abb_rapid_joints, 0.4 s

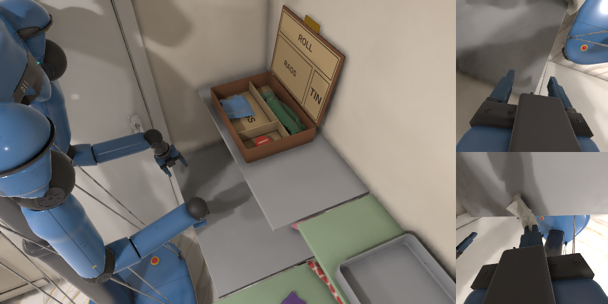R joints -17 -11 99 22 -81 15, 350 -46 125, 0 39 -92, 0 -92 -39, 4. L joints 2 -23 109 0 -71 -87, 344 222 122, 26 0 -97, -96 -9 -26, 71. Torso joints 840. Base. Camera 303 -669 1196, 20 63 -75, 93 -36 -5
T_ROB_R: MoveAbsJ [-16.8,-11.1,98.6,22.4,-81.3,14.5], vmax, fine, tool0;
T_ROB_R: g_MoveTo 3.6;
T_ROB_L: MoveAbsJ [1.7,-23.0,109.2,0.3,-71.4,-86.7], vmax, fine, tool0;
T_ROB_L: g_MoveTo 71.0;
Set_torso [839.9];
Set_base [0.0,0.0,0.0];

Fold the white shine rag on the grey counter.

T_ROB_R: MoveAbsJ [-8.6,-10.5,92.3,24.1,-79.1,4.5], vmax, fine, tool0;
T_ROB_R: g_MoveTo 4.8;
Set_base [-0.1,-0.1,0.0];
